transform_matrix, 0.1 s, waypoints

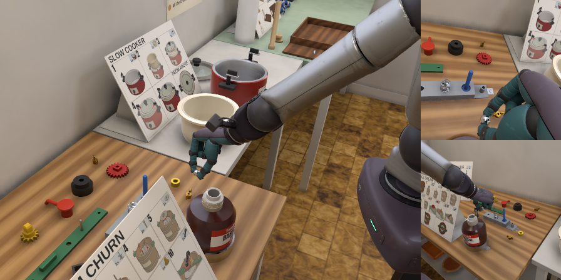R 525 -54 189, 23 18 -96, 63 -78 0, 5, tips 15 30 124, 17 56 126, 7 45 62, -10 42 56, -22 42 51. Base. Camera 499 711 795, 0 -83 -56, -100 -5 7
matrix: 0.744 0.627 0.231 0.525 0.600 -0.779 0.181 -0.054 0.293 0.004 -0.956 0.189; gripper: 0.005; thumb: 0.015 0.030 0.124; index: 0.017 0.056 0.126; middle: 0.007 0.045 0.062; ring: -0.010 0.042 0.056; little: -0.022 0.042 0.051
base: 0.000 0.000 0.000

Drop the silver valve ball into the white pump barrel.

matrix: 0.745 0.626 0.229 0.485 0.599 -0.780 0.182 -0.015 0.293 0.001 -0.956 0.196; gripper: 0.000; thumb: 0.016 0.042 0.120; index: 0.018 0.044 0.121; ring: -0.011 0.044 0.056; little: -0.021 0.041 0.051
